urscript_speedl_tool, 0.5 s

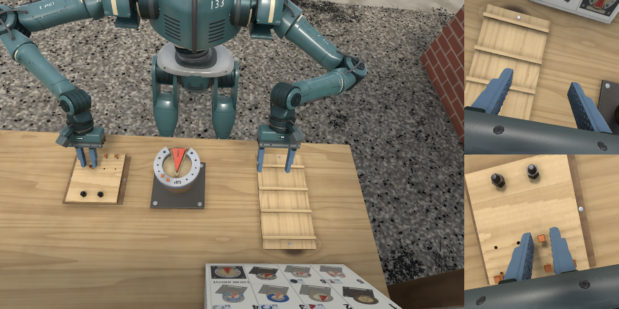R -357 856 451, 0 91 -41, -100 -1 -2, 22. L 198 724 397, 1 86 -52, -100 -1 -4, 70. Base. Camera 913, 9 85 51, 99 -11 0

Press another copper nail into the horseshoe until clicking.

speedl(in_tool([-0.005, 0.000, 0.010, -0.01, 0.01, 0.00]), a=5) # right
rq_move(255) # right
speedl(in_tool([0.000, 0.000, 0.000, 0.00, 0.00, 0.00]), a=5) # left
rq_move(92) # left
set_base([0.000, 0.000, 0.000])
